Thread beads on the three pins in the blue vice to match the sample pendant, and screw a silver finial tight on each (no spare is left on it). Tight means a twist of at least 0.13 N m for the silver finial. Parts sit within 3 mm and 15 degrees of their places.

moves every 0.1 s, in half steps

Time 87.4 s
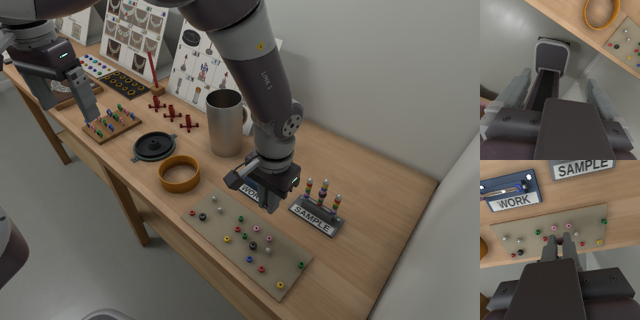C545 R514624343500600500575500434013e483509319 L420579360500600500593500464094e376473336

R493470595
R502480592
R511488585
R516494562
R515498539
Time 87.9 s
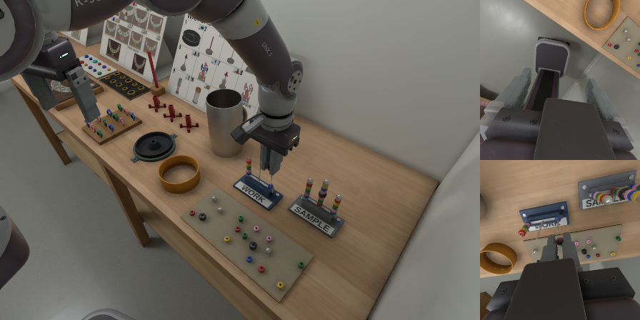C545 R516620364499600500575500434013e480514329 L420579360501600500593500464094e376473335

R509498517
hold
hold
hold
R497508500
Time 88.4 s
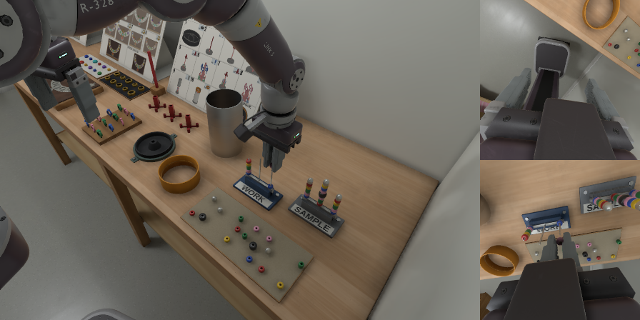C545 R517620366500600500575500434013e480515330 L420579360501600500593500464094e376473335

R497518500
R499520499
R499516499
R496514499
R497514500
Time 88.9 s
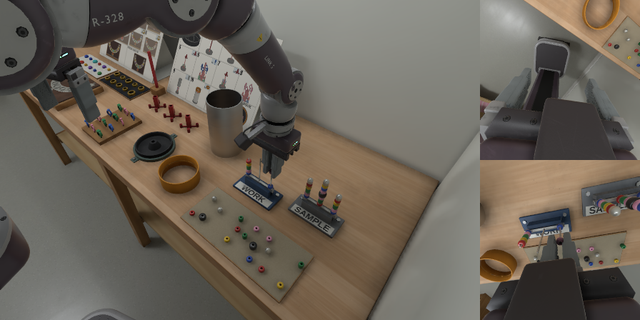C545 R517626366500600500575500434013e481520331 L420579360500600500593500464094e376473335

R499518499
R499526499
R497534500
R497538500
R499530499
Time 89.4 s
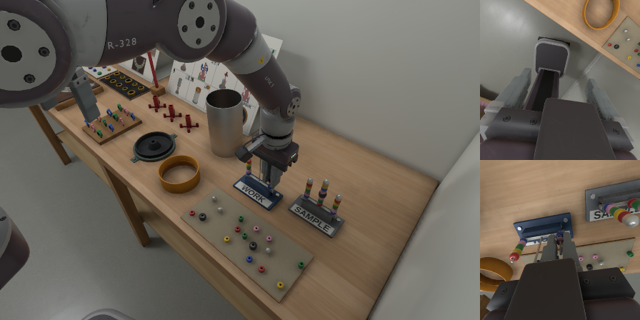C545 R517635366499600500575500434013e482527332 L420579360501600500593500464094e376473335

R497516500501500499510
R496506499501500499506
hold
hold
hold
hold
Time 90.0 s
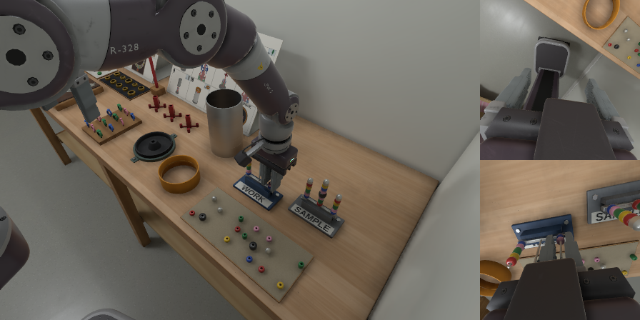C545 R517636366500600501575500434019e482529332 L420579360500600500593500464094e376473335

R488490489
R479484478
R472480466500494500500
R468480459499488501500
R472486463499480501500
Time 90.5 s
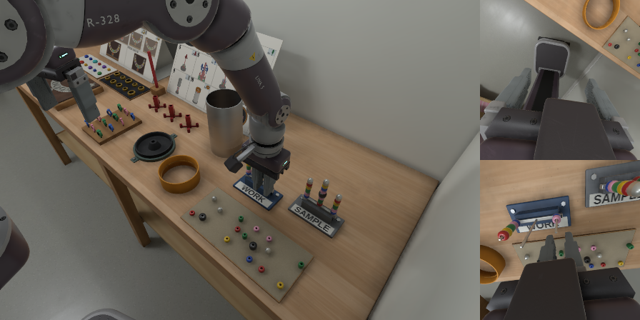C545 R512633358500600501579500439019e481520329 L420579360500600500593500464094e376473335

R478494468500470500500
R483498471500466500500
R485500469497464500500
R485500469497464500500
R485502469500466500500
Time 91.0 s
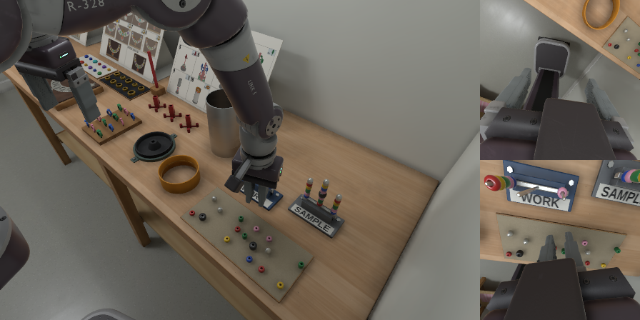C545 R508633350500600500595500468019e480516326 L420579360500600500593500464094e376473335

R486502471500466500500
R485504469500466500500
R486506471500464500500
R486508471500466500500
R486508471500466500500
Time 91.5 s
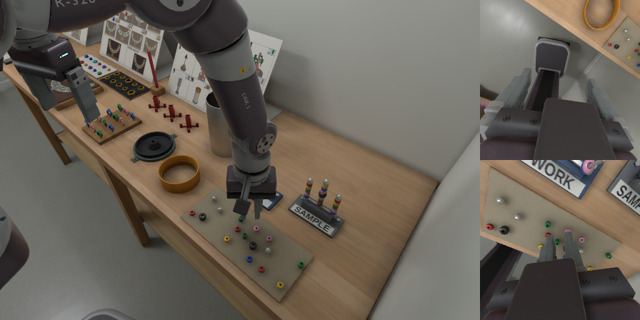C545 R505635342500600501600500501019e481515323 L420579360500600500593500464094e376473336

R488508472500466500500
R488510472499466499500
R488512472499466499500
R488516478500474500500
R490514485500482500500
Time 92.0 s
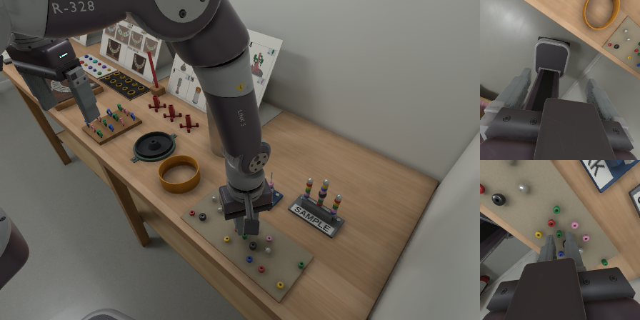C545 R502640336500600500595500530019e482516321 L420579360501600500593500464094e376473336

R494508492
R497502497500498500500
R499498499
hold
R499498499
R499508499
